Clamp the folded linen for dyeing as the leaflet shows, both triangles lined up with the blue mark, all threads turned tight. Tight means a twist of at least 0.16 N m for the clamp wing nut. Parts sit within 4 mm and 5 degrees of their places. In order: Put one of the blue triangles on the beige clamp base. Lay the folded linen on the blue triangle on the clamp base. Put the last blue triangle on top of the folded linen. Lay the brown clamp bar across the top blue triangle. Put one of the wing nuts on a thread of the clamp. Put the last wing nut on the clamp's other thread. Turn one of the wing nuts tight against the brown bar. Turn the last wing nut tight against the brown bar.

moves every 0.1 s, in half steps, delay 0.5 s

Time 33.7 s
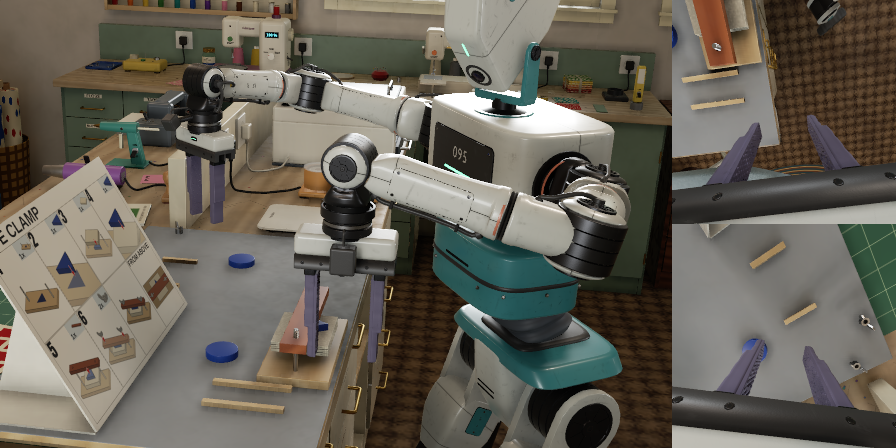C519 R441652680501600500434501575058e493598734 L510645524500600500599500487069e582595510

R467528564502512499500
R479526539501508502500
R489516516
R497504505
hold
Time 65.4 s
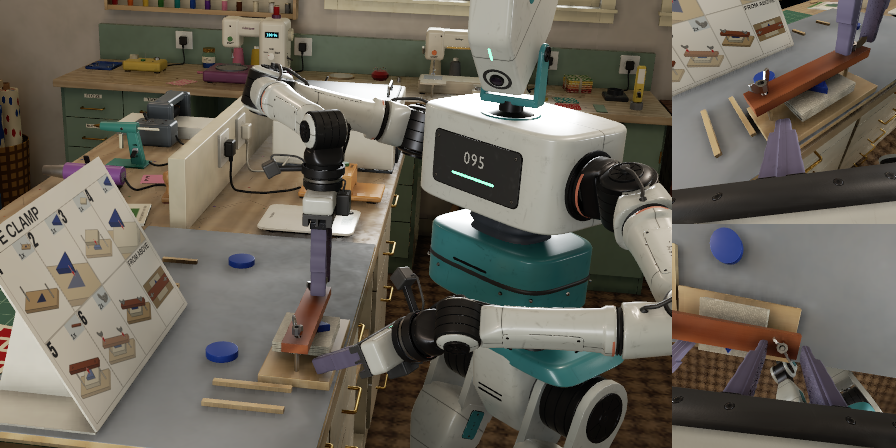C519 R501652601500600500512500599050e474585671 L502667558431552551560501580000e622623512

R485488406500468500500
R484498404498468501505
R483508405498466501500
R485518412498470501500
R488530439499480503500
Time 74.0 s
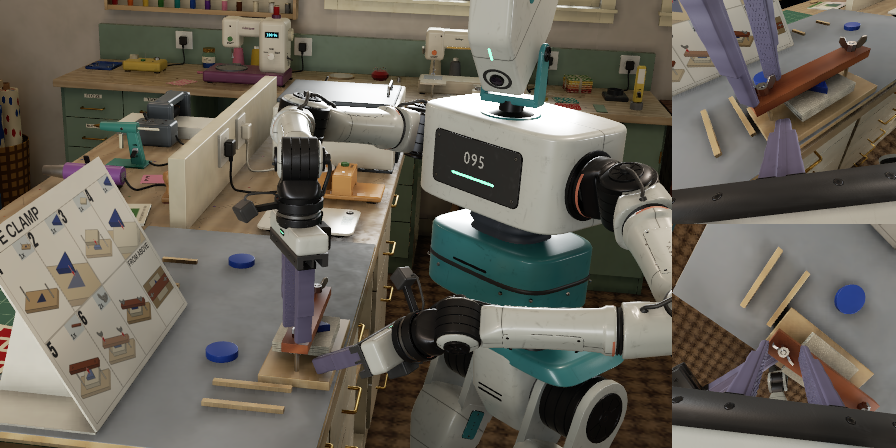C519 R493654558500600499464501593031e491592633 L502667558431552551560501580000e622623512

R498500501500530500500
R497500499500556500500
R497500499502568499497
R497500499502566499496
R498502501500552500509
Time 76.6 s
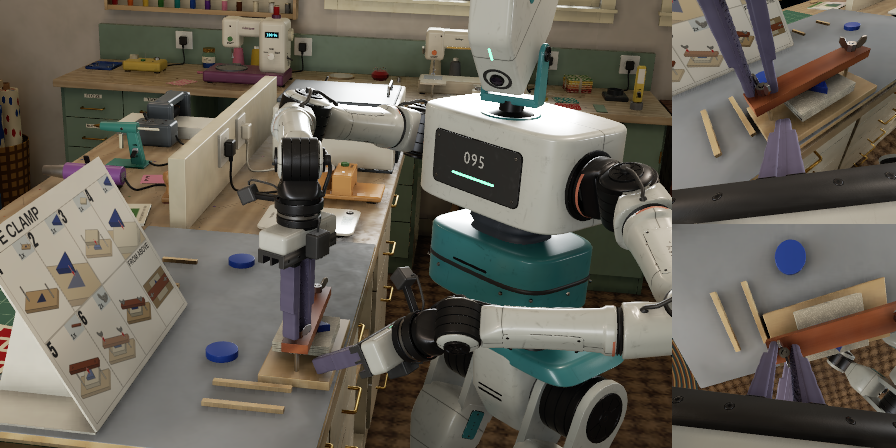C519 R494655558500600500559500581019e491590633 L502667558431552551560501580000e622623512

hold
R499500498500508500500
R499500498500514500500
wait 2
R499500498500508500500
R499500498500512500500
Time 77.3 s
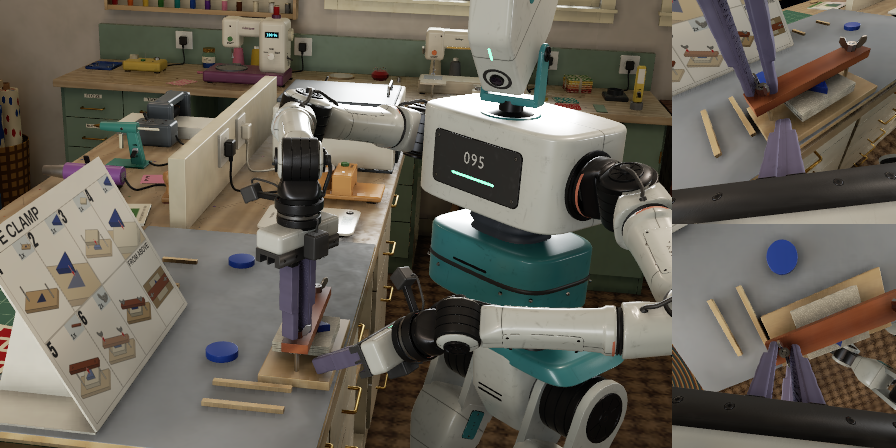C519 R494655558500600500564500577019e491590633 L502667558431552551560501580000e622623512

R499500498499510498500
hold
R499500498500502500500
hold
R499500498500502500500
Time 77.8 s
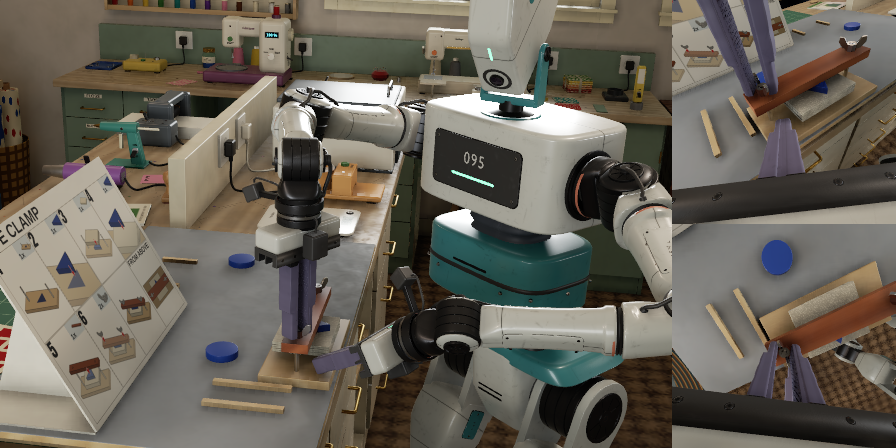C519 R494655558500600500570500571019e492590633 L502667558431552551560501580000e622623512

R499500498500508500500
R499500498500512500500
R499500498500510500500
hold
hold
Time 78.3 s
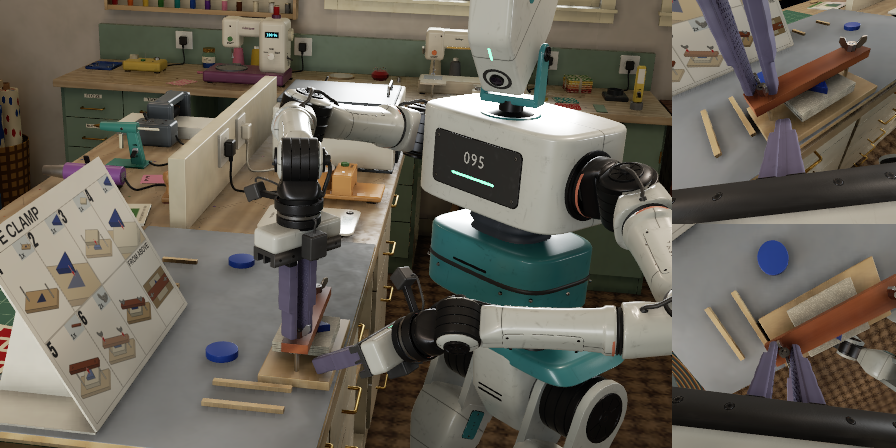C519 R494655558500600500572500570019e492590633 L502667558431552551560501580000e622623512

R499500498500508500500
R499500498500512500500
hold
hold
R499500498500504500530
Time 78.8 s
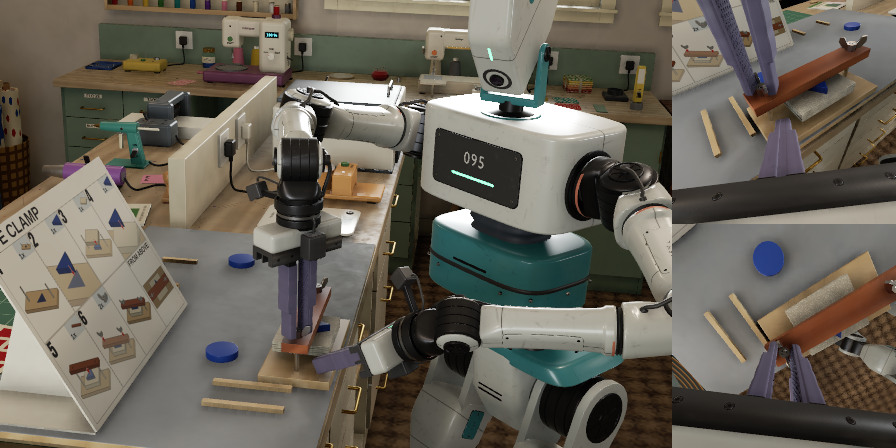C519 R494655558500600500575500566019e492589633 L502667558431552551560501580000e622623512

hold
hold
hold
hold
hold
R498496501 L504510499499502496510
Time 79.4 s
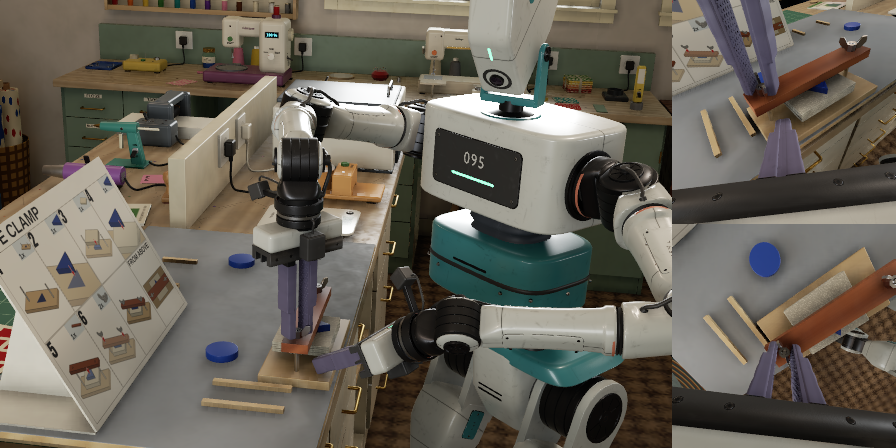C519 R494655558500600500578500562020e492589633 L502667558431552551560501580000e622623512

R499470503 L511490494499502496507
R498442507500500500507 L518464485499500498519
R493422523 L524434477
R489414544500500500516 L530424475499500498535
R484416558 L527420474
R483426563500500500506 L523420475500502500540
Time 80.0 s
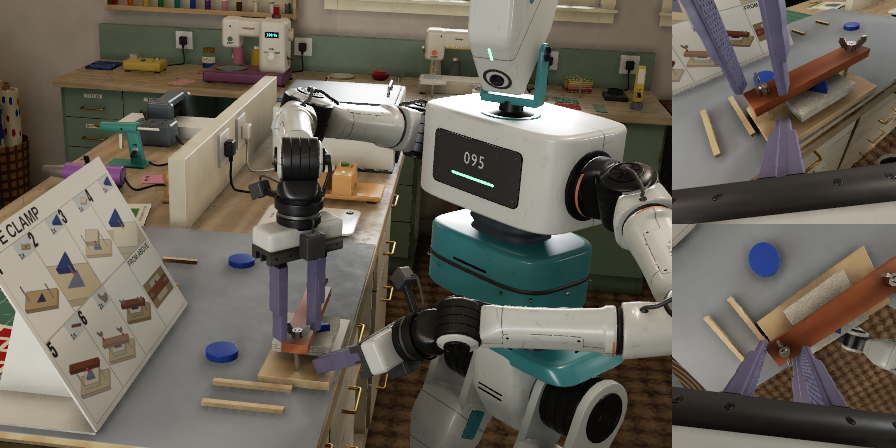C519 R493653558500600500579500561050e492588633 L503667558432553551561500580000e623623512

R488454551 L523420475500500500525
R491482537 L523426475500500500518
R494498519 L520448478
L513472483
R500502500 L506488492
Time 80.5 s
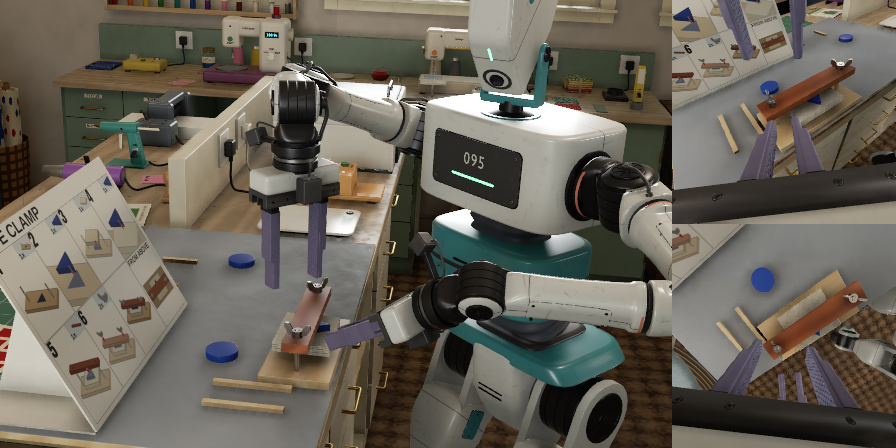C519 R490632568500600499579500561070e488577644 L509649552432553551560500580044e631615511

hold
hold
hold
L500502500
hold
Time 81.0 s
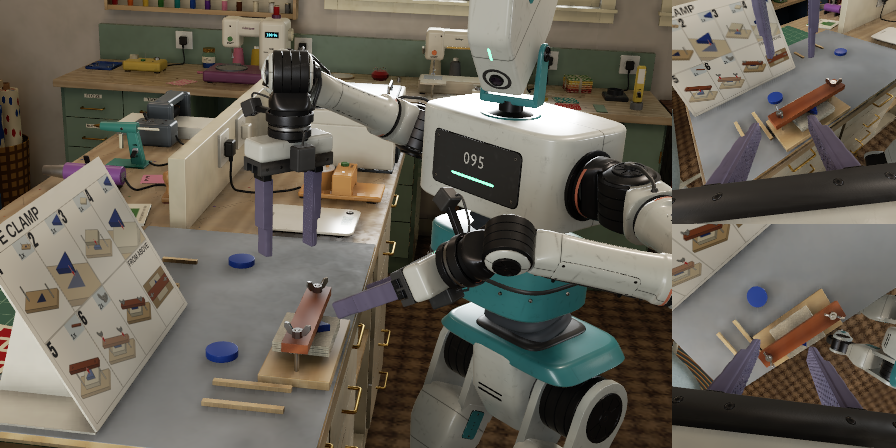C519 R489627575500600499579500561070e486575649 L515634546432553551560500580070e634611512

L500502500
hold
hold
hold
hold
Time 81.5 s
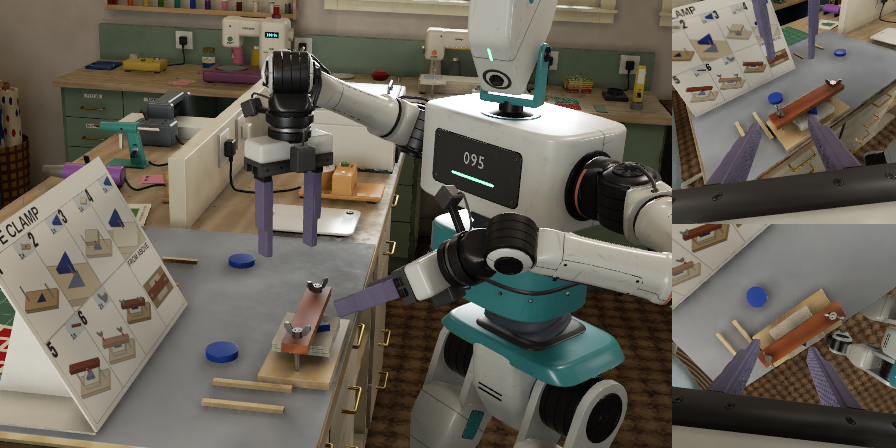C519 R489627575500600500579500561070e486576649 L515634546432553551560500580070e634611512

hold
hold
hold
hold
hold
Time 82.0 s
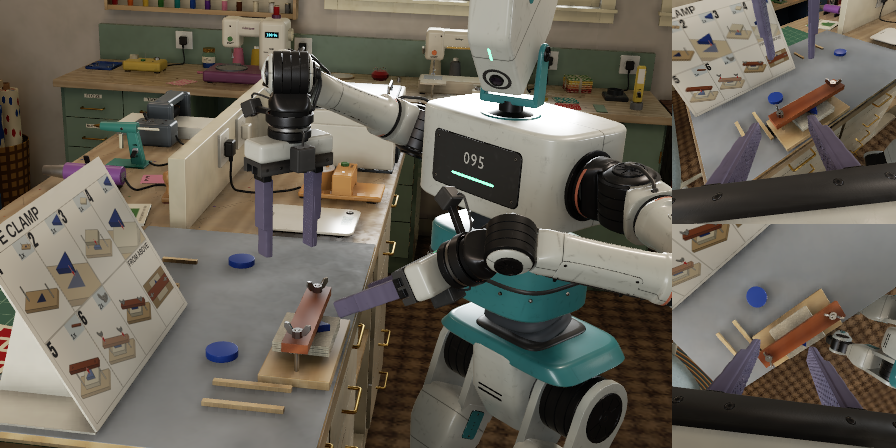C519 R489627575500600500579500561070e486576649 L515634546432553551560500580070e634611512

done
